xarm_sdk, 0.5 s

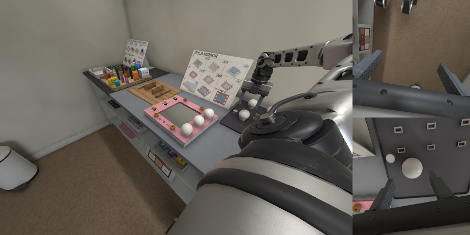R 169 -690 101, 0 0 -100, -100 -10 0, 66. L 293 199 396, 0 0 -100, 0 100 0, 110. Base. Head -48 39. Camera 98 -63 432, 52 -57 -63, -74 -68 0
right.set_servo_cartesian([169.4, -689.9, 101.2, 180.0, 0.2, -84.5])
right.set_gripper_position(510)
left.set_servo_cartesian([292.6, 198.6, 395.9, -179.9, 0.0, 180.0])
left.set_gripper_position(850)
base.move(0.0, 0.0, 0.0)
head.move(-47.5, 39.4)

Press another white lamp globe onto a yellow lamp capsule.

right.set_servo_cartesian([166.9, -690.2, 70.1, 179.9, 0.1, -84.6])
left.set_servo_cartesian([292.6, 198.6, 395.8, -180.0, 0.0, 180.0])
